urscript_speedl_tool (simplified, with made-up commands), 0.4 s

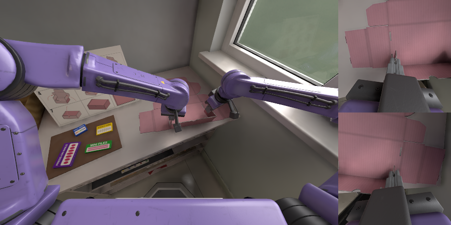R 201 435 365, -9 96 27, 87 -5 50, 4. L 13 435 317, -4 96 28, 100 5 -5, 3. Base. Head 0 52. Camera 499, 0 78 62, 100 0 0

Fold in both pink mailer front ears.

right: speedl(in_tool([-0.015, -0.062, -0.001, 0.14, 0.00, -1.35]), a=5)
right: rq_move(237)
left: speedl(in_tool([-0.015, 0.059, -0.001, -0.13, -0.01, 1.35]), a=5)
left: rq_move(237)
set_base([0.000, 0.000, 0.000])
set_head([0.00, 0.00])
